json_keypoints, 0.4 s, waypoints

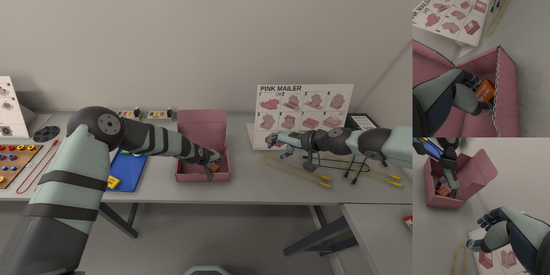R 507 -251 975, 15 10 -98, 78 60 18, 40, tips 13 13 105, 17 65 105, 3 66 105, -10 66 102. L 536 -31 824, 0 0 -100, -72 69 0, 37, tips 13 -14 104, 18 -64 106, 3 -64 105, -10 -63 102. Base. Head 0 47. Camera 136 -2 1447, 68 0 -73, 0 -100 0
{"right": {"points": [489.1, -263.7, 1092.7, 483.2, -269.3, 969.2, 530.0, -232.9, 980.0], "thumb": [12.6, 12.8, 104.7], "index": [17.4, 65.4, 105.2], "middle": [3.1, 65.9, 105.3], "ring": [-10.4, 66.0, 102.0]}, "left": {"points": [536.4, -31.1, 944.5, 515.8, -11.2, 824.5, 557.1, -51.0, 824.5], "thumb": [12.6, -13.9, 104.3], "index": [17.8, -63.7, 105.6], "middle": [3.1, -63.9, 105.4], "ring": [-10.2, -63.5, 102.4]}, "base": [0.0, 0.0, 0.000], "head": [-0.001, 0.821]}

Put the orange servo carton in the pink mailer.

{"right": {"points": [488.2, -264.2, 1093.0, 482.3, -269.9, 969.5, 529.2, -233.3, 980.4], "thumb": [12.6, 12.7, 104.7], "index": [17.6, 65.6, 105.6], "middle": [3.2, 65.6, 105.4], "ring": [-10.9, 65.9, 101.8]}, "left": {"points": [535.8, -30.8, 936.8, 515.0, -10.4, 816.6, 557.7, -51.6, 816.9], "thumb": [12.6, -12.8, 104.4], "index": [17.8, -64.7, 105.5], "middle": [3.1, -64.9, 105.4], "ring": [-10.2, -64.4, 102.4]}, "base": [-0.2, 0.0, 0.000]}
